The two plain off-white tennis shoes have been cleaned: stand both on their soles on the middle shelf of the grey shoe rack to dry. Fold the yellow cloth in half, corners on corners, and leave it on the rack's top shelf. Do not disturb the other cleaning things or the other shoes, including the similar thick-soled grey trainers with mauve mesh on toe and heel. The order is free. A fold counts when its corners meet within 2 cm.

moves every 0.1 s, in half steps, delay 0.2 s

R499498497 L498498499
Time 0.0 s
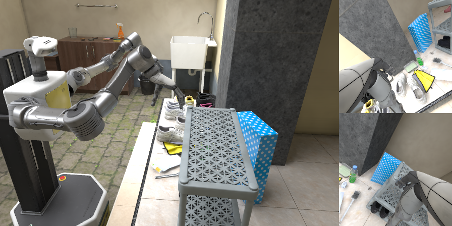C527 R499611492500600500600500493103t509490633i525612635m507613635r489613631e431597422 L471620625500600500400500507104t509510633i525388635m506387635r489387631e391618678

hold
R496498499r500489501
Rr499455493 L497498497
Ri501500500r499438468
Rr500450443
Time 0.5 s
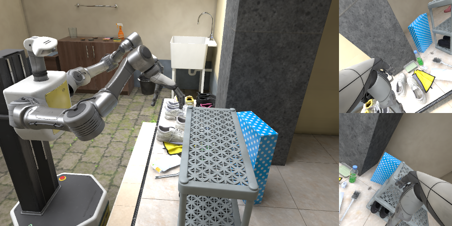C527 R499611492500600500600500493103t509490633i525612635m507613635r488593632e431597422 L471620625500600500400500507104t509510633i525388635m506387635r489387631e391618678

Rr500479452
hold
Rr501500493
hold
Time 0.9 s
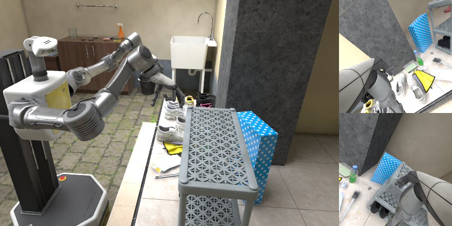C527 R499611492500600500600500493103t509490633i526612635m507613635r488544574e431597422 L471620625500600500400500507104t509510633i525388635m506387635r489387631e392618678

hold
Lr499511501
Lr499545493
Li501500500r500562468
Lr501551444
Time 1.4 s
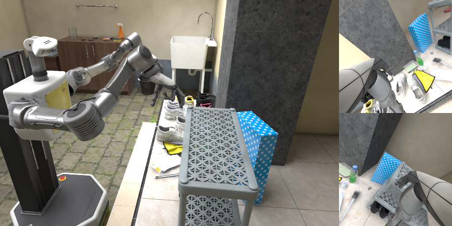C527 R499611492500600500600500493103t509490633i526612635m507613635r489543572e431597422 L471620625500600500400500507104t509510633i525388635m506387635r488396632e392618678

Lr502522452
hold
Lr500499492
Rt500502501i500499500 Lt500498501i500501500
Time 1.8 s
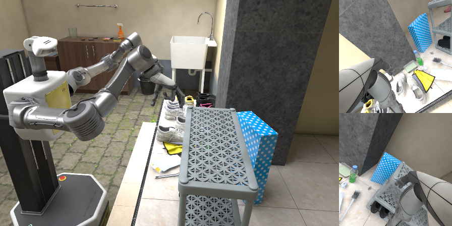C527 R499611492500600500600500493103t509490633i526612635m507613635r489543571e431597422 L471620625500600500400500507104t509510633i526388635m506387635r489457575e392618678

R497506508501498498500t501506501i500496501m500496500 L501506503499502497500t501494501i500504501m500504500
R494516523501494496500t501509501i500493500m500493500 L509522510498504493500t501491501i500507501m500507500
R492530546503490492500t502509500i500491500m500490500 L520548522498508489500t502491500i500509500m500510500
R489546566503486491500i500490500m500490500 L529572532497512484500i500510500m500510500
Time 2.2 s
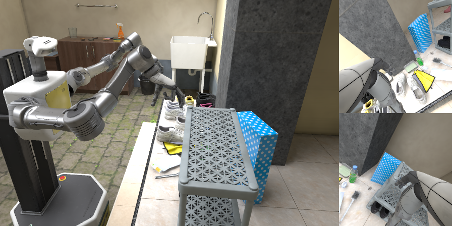C527 R498612493501600500600499494100t509493634i526609636m507610635r489543571e432598423 L472621626501600499400501508100t509507634i526391636m506390635r489456571e390620678

R488556581504484489500i500490500m500490500 L536584536494514481500i500509499m500511500
R487558584505482487500t501503499i500496500m500490500 L538588537495514479500t501497499i500509500m500510500
R486556582507482487500t501504500i500496500m500495500 L537588539495514479500t501496500i500504500m500505500
R486558582506482489500t501505500i500496500m500496500 L537588539495514477500t501495500i500503500m500503500
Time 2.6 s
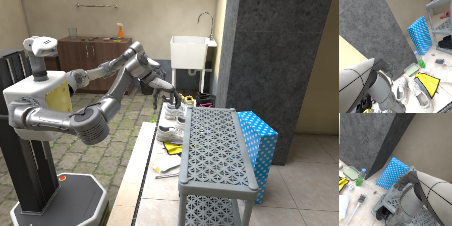C527 R497623509508600503600492505078t511502634i526596636m506597635r489543571e436606428 L480637633513599495402514517078t511498634i526404635m506404635r489456571e383639679

R488556583506482489500t501504500e519542536 L538588537495514477500t501496500
R488558583505482487500t501505500 L540588538495514479500t501495500
R486556580505482487500t500504500i500499500m500498500 L540586538495514479500i500502500m500502500e487574472
R486558582506482489500t500509500i500495500m500495500r500500497 L538588537495514479500t500491500i500505500m500505499r500500498e492568469
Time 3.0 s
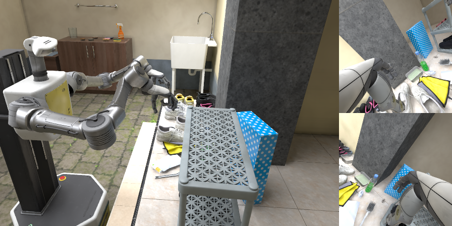C527 R495635527516598508597483518068t512507634i526592636m506592635r489543571e440616436 L489656641528595489408530526068t512493634i526408635m506408635r489456571e377658675

R488558583507482487500t500501500i500499500m501500500r501500500 L538588537495514479500t500499500i500501500m500501500r500501500e497558471
R488558581507482487500i500501500m500502500r500500501 L540586538495514479500i500498500m500498500e506548470
R488558581507482487500i500503500m500503500 L542584538497512480500r500500501
R488556583505484487500 L542580538497510484500
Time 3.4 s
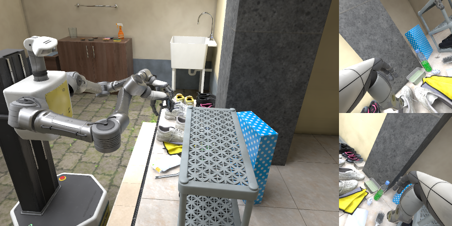C527 R493648546523596514592474530060t512513634i526589636m507590635r489543571e443627446 L498676649540590481417544534060t512487634i526411635m506411635r489457570e376670669

R488558583505484487500t500499500 L540574538500506489500
R488558583507482487500e498552552 L540566536
R488556581507482487500e496548552 L541564534501500498500
R489556579507482487500e492552552 L540560536
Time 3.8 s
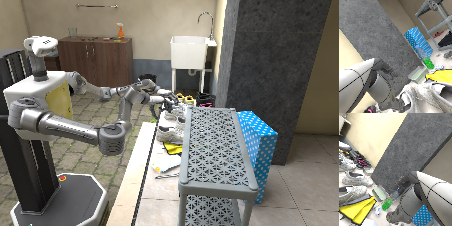C527 R491661565530593520584465541064t512511634i526591636m507591635r489543572e443639458 L508693658547585476425553538065t512489634i526409635m506408635r489457571e383675663

R488558581506482489500e489552555 L532550529
R488558583506482489500e486550559 L523534519502500501500
R488556581505482487500e483550560 L511518510
R489558579505482487500e479552560
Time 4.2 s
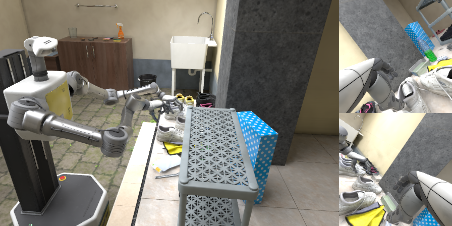C527 R489674583534590527575456550065t512510634i526592636m507591635r489543572e441649470 L517706664547584475425554538065t512489634i526409635m506408635r489457571e394675658

R490560577507484487500e474552561
R492560571505488491500
R494562566504492495500
R494560559e475526565
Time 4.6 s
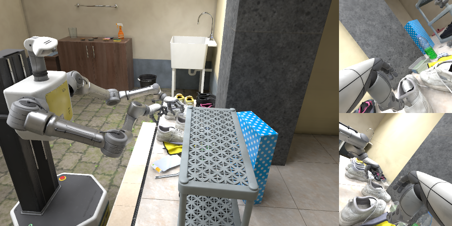C527 R486687601538586534564449557065t512510634i526592636m507592635r489543572e437659483 L518708666547585476425553539065t512489634i526409635m506408635r489457571e395675657

R493560555e483502566
R494560553e484492569
R495550543e483492560
R498534529e488492547
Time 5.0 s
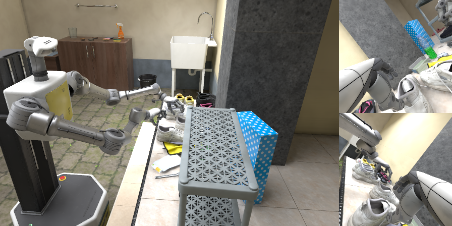C527 R485701615538585536561447559065t512510634i526592636m507592635r489543572e432661497 L518708666547585476425553539065t512489634i526409635m506408635r489457571e395675657

R501518515e492492529 L499496497
hold
hold
hold
